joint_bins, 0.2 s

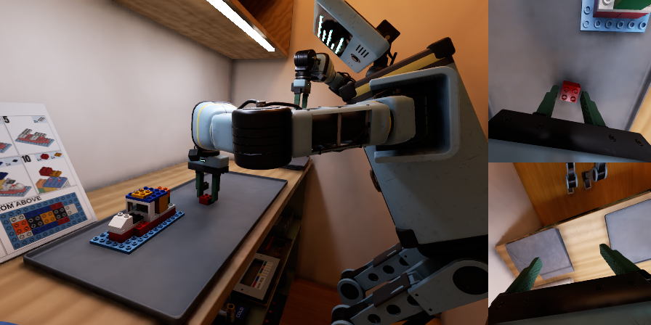R joints 151 46 -90 114 -59 102 -110, 401 -201 1126, -1 0 -100, 0 100 0, 110. L joints 106 56 -81 101 83 -90 -48, 512 320 868, 0 0 -100, 100 -5 0, 43. Torso joints 388. Camera 115 890 1125, 43 -87 -22, -89 -46 6

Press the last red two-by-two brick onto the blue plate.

128 128 128 128 128 128 128 255 128 128 127 129 126 128 129 48 128
